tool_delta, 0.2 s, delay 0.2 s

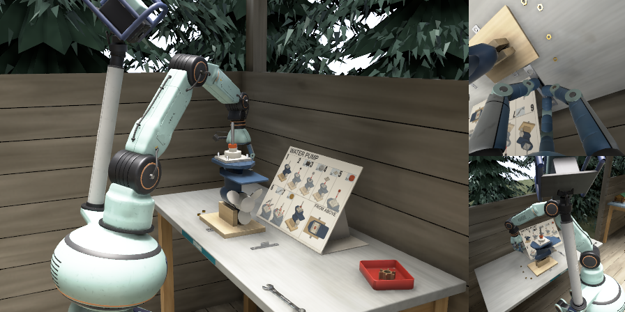R 20 409 1848, 4 100 -6, 57 3 82, 15, tips 0 -22 146, -1 0 143, -20 12 146. Base. Camera 1313, 0 20 98, 100 0 0

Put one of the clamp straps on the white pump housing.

R494436405501500500485t500508497i497498497m509490495 B500500500
